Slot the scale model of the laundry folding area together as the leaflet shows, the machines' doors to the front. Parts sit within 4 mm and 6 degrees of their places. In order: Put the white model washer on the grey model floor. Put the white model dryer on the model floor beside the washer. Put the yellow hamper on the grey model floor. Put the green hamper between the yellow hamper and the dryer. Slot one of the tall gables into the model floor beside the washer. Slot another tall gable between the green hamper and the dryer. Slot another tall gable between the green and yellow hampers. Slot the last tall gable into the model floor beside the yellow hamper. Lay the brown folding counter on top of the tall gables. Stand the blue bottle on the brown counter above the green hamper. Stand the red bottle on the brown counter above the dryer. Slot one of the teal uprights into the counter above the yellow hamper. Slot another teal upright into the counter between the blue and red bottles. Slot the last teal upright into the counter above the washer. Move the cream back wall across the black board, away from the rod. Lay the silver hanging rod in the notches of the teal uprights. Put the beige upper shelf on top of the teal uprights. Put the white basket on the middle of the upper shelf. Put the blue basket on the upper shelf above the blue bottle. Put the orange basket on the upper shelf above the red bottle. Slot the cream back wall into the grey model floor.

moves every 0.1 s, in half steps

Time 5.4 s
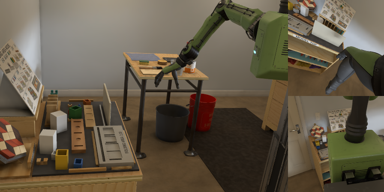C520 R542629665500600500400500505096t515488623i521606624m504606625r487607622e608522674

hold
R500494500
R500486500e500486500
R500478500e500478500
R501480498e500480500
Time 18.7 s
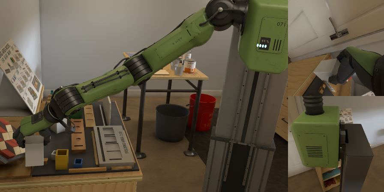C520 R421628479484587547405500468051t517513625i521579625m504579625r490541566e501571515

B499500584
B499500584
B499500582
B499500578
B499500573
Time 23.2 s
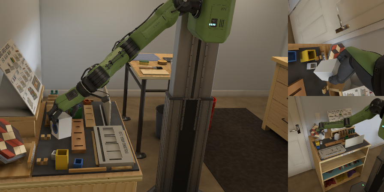C520 R431628529465587536428500431051t517513625i521579625m504579625r490541566e487571598

R502498494497490503500 B500500500
R502498491497480507500
R503496490494470511500
R506496489493464512500
R509496489493462512500
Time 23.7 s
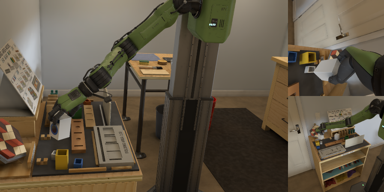C520 R432627526454585525442493419051t517513625i521579625m504579625r490541566e484571605

R512496489494462511500
R513494490494464511500
R515494491492462509500
R515494494494462508500
R518494497497462507500
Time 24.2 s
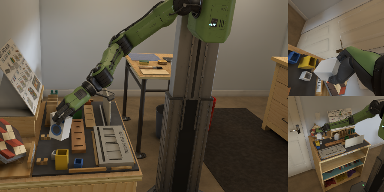C520 R434626523441581503473484405051t517513625i521579625m504579625r490541566e478569615

R520494498497462507500
R521492499497460507500
R523492500498460506500
R523492503499462507500
R525494504501462506500
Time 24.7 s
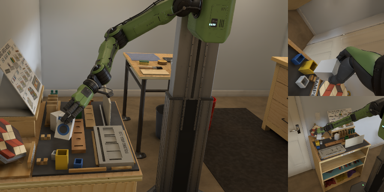C520 R439624522439577480508482402051t517513625i521579625m504579625r490541566e471562622

R525492504500462503500
R525492507502460504500
R525490507502460504500
R527490508503460503500
R527490511503462503500
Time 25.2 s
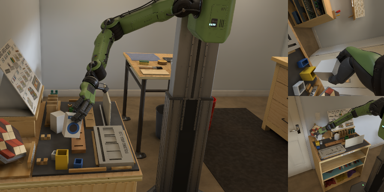C520 R446621522447575461542484411051t517513625i521579625m504579625r490541566e466552625

R528492513505462504500
R530492514506462502500
R530490517506460502500
R529490518504460501500
R529490518504462501500
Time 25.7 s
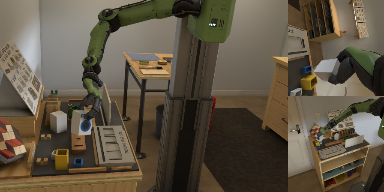C520 R454620525461576448571489430051t517513625i521579625m504579625r490541566e463542624

R529488521506462502500
R531488522507462501500
R531488525507460501500
R531490525507460501500
R530488527506460499500
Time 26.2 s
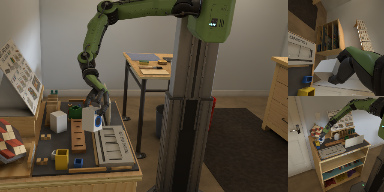C520 R462617531480578441591493458051t517513625i521579625m504579625r490541566e461533620

R529488528507462498500
R529488531508462499500
R529488531507462501500
R531488532506460499500
R531486532507460498500
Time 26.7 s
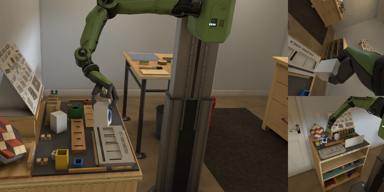C520 R469615538498581442599494488051t517513625i521579625m504579625r490541566e461525615

R529486534508462499500
R529490534508462499500
R529494534507464501500
R523504526505474504500
R515514517502486507500
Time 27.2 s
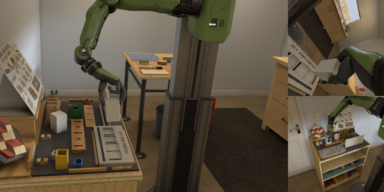C520 R478613547517585450597494522051t517513625i521579625m504579625r490541566e463519607

R507512511
hold
hold
hold
R504484483500500500500
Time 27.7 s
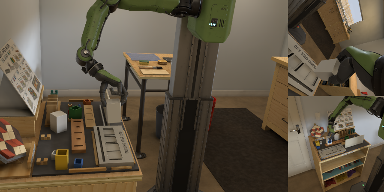C520 R478615548516585451597495524051t517513625i521579625m504579625r490541566e463519607

R508466468501498498500
R512450453
R513444449500498497500
R514440447
R514446450500500500500
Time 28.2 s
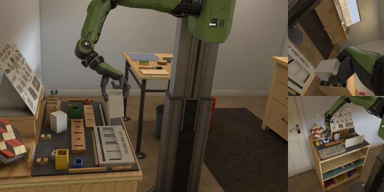C520 R481603537518585451597494525051t517513625i521579625m504579625r490541566e465513601

R512468466499502504500
R509494482499502504500
R505504494497502503500
hold
hold
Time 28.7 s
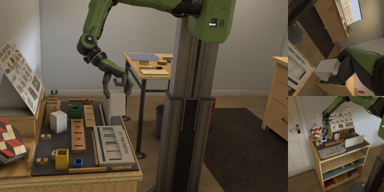C520 R483600532515585450597497524051t517513625i521579625m504579625r490541566e466511599

hold
R500500500
R500506500e500508500
R500516500e500518500
R500530500e501530498
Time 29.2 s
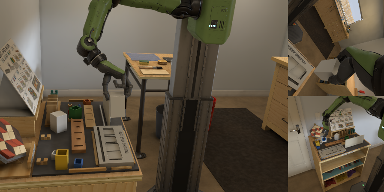C520 R483602532515585450597497524051t517513625i521579625m504579625r490541566e466512599

R500540500e500540500
R500552500e500546500
R501556498e500548500
R501554498e500548500
R501552498e500546500
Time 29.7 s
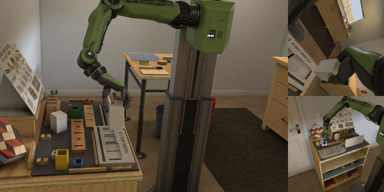C520 R483614532514585450597498524051t517513625i521579625m504579625r490541566e466524599

R500548497e500546500
R500550497e500546500
R500548497e500546500
R500550497e500546500
R500550497e500546500
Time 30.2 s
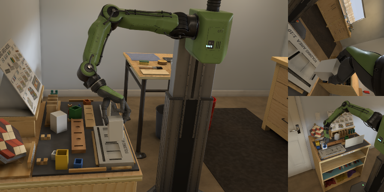C520 R483627532514585450597498524051t517513625i521579625m504579625r490541566e466537599

R500550497e500546500
R500550497e500546500
R500546497e500546500
R500546497e501546498
R500540497e501544498
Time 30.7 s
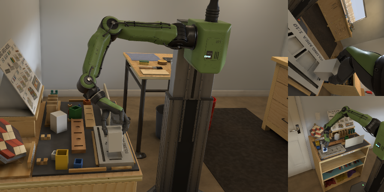C520 R483640532514585450597497524051t517513625i521579625m504579625r490541566e466549599

R501530498e501538498
R501516498e501522498
hold
hold
hold
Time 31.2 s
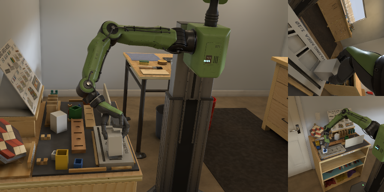C520 R483643532515585450597497524051t517513625i521579625m504579625r490541566e466554599

hold
hold
R502506501
R503508503500500503500
R503508503499500504500
R502506501
